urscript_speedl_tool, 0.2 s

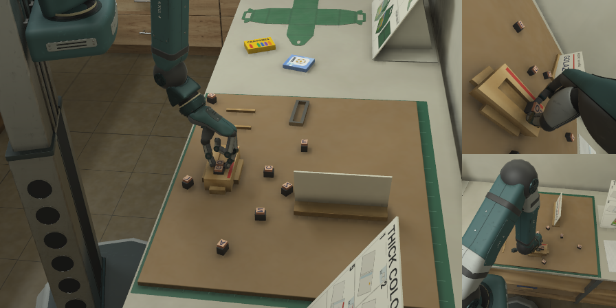R -80 897 1182, -8 96 -26, 96 1 -26, 9, tips 16 31 124, 16 65 125, 6 45 63. Base. Camera 960, -4 59 80, 100 6 0

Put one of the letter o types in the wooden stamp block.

speedl(in_tool([0.000, 0.000, 0.000, 0.00, 0.00, 0.00]), a=5)
rq_move(255)
set_thumb([-0.002, -0.028, 0.009])
set_index([0.002, 0.024, 0.008])
set_middle([0.000, 0.000, 0.000])
set_base([0.000, 0.000, 0.00])
